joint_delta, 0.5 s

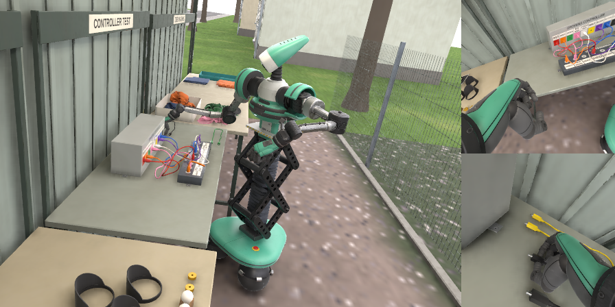R joints -7 29 33 91 30 -58 18, 405 -573 815, 14 15 -98, 74 -68 0, 2, tips 18 34 105, 19 58 106, 7 43 71, -10 40 63, -21 39 56. L joints 78 80 -74 82 120 -66 -29, 487 406 1041, -16 -25 -95, -86 51 1, 12, tips 17 -28 106, 17 -66 108, 7 -44 74, -9 -40 66, -21 -39 60. Torso joints 314. Base. Camera 1586 1429 1646, -63 -69 -36, -77 63 13

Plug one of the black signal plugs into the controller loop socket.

R496507512546496455523498t503524485i505478486m500500494r500501494l500501496 L500500500500500500499500t500500500i501500500m500500500r500500500l500500500
